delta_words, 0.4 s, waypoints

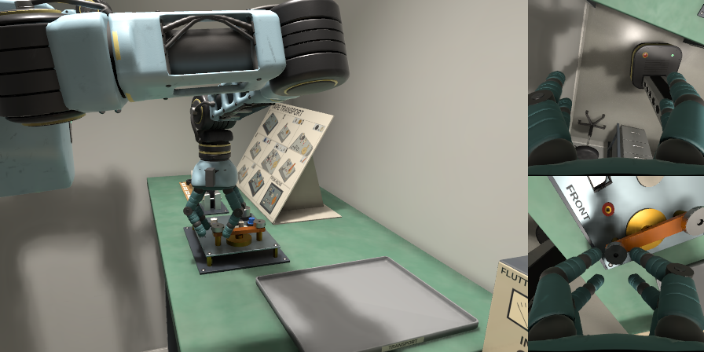R -87 298 728, 1 100 -5, 100 -1 -8, 31, tips 19 -23 131, 19 23 131, -19 24 131, -19 -23 131. L -405 100 1032, 0 100 0, 58 0 -81, 112, tips 19 66 131, 19 -66 131, -19 -66 131, -19 66 131. Base. Camera 373, 0 26 97, 100 -2 0

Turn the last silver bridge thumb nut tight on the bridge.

R right 17 away 8 ccw 60 close 1t500500500i500501500m500500500r500501500 L right 0
